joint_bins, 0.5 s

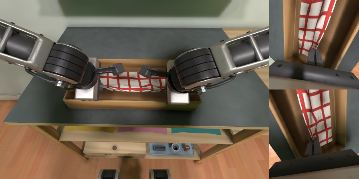R joints 102 36 -114 133 -123 77 16, 385 -110 834, 47 -1 -88, 88 -2 47, 3. L joints 112 35 -125 132 -122 66 14, 398 121 834, 47 -1 -88, -88 3 -47, 4. Torso joints 316. Base. Head 0 52. Camera 115 0 1181, 61 0 -79, 0 -100 0

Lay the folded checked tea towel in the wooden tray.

126 127 126 131 121 130 134 8 125 128 127 131 120 131 135 9 128 128 128 128 128 128
